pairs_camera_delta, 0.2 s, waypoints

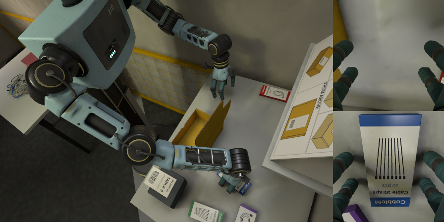R 267 270 770, 22 52 82, 69 -68 25, 79, tips 18 -48 131, 19 48 131, -19 47 131, -19 -48 131. L 260 -96 875, 27 68 68, 62 -66 42, 80, tips 19 48 131, 19 -48 131, -19 -47 131, -19 47 131. Base. Camera 854, -22 -52 -82

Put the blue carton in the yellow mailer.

R: position x=+1 y=+3 z=+4 rotation rx=-0.1 ry=+0.1 rz=+0.0 grip=+1 thumb thumb_x=+0 thumb_y=+0 thumb_z=+0 index index_x=+0 index_y=+0 index_z=+0 middle middle_x=+0 middle_y=+0 middle_z=+0 ring ring_x=+0 ring_y=-1 ring_z=+0 | L: position x=+0 y=+1 z=+0 rotation rx=-0.5 ry=+0.5 rz=+0.4 grip=+1 thumb thumb_x=+0 thumb_y=+0 thumb_z=+0 index index_x=+0 index_y=-1 index_z=+0 middle middle_x=+0 middle_y=+0 middle_z=+0 ring ring_x=+0 ring_y=+0 ring_z=+0 | base forward=+0 left=+0 turn_left=+0.0
